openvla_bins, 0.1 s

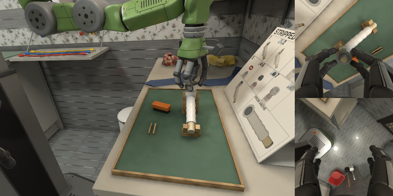R -232 148 233, 20 86 47, 44 35 -82, 126, tips 18 -74 147, 18 74 147, -18 74 147, -18 -74 147. L 146 -49 559, 7 88 48, -76 36 -54, 35, tips 19 26 146, 18 -26 146, -18 -26 146, -18 25 146. Base. Camera 360, -7 -88 -47

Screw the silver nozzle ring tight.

128 128 128 128 128 128 255 128 128 128 128 128 128 128 128 128 128 128 128 128 128 128 125 95 110 73 128 128 128 128 128 128 128 128 128 128 128 128 128 128 128
